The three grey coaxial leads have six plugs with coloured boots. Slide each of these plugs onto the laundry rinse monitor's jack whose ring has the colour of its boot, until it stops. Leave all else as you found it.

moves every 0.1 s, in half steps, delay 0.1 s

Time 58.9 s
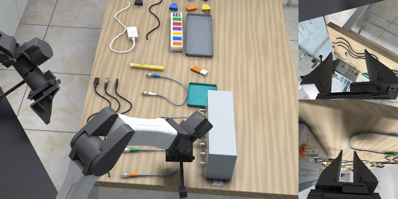C546 R527794477508574566400508504026 L430779499563569464493551586075

R506518503501498502500
R506526508
R503534510501500502500
R501534506
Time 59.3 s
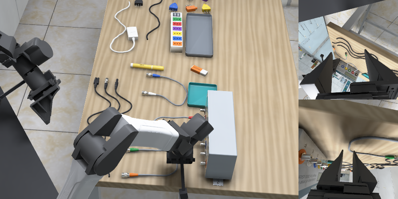C546 R527798479507574566400507503023 L430779499563569464493551586075

R498530501499500503500
R495524498
hold
hold
R495518498499500503497
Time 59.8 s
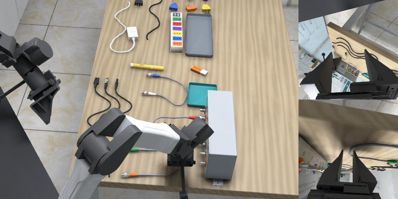C546 R527801479507574567400507503023 L430779499563569464493551586075

R495520498
hold
R494520501499498503497
hold
